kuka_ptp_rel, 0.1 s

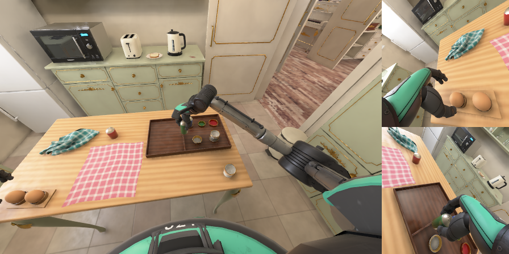R joints 43 29 -48 106 39 -75 20, 491 -33 144, -1 0 -100, 84 54 -1, 27, tips 15 23 124, 24 64 125, 7 66 125, -10 42 56, -22 42 51. L joints 42 109 -81 97 89 -14 19, 321 625 88, 0 -1 -100, -93 -37 0, 69, tips 15 -5 125, 24 -88 126, 6 -89 126, -10 -40 66, -21 -39 60. Torso joints 368. Base. Head -8 46. Camera 90 -11 565, 67 -10 -74, -14 -99 0

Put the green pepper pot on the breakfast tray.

R: PTP_REL {A1 0.76, A2 0.42, A3 1.13, A4 -2.96, A5 0.73, A6 1.08, A7 -1.40}
R: GRIP(12.5)
L: GRIP(68.7)
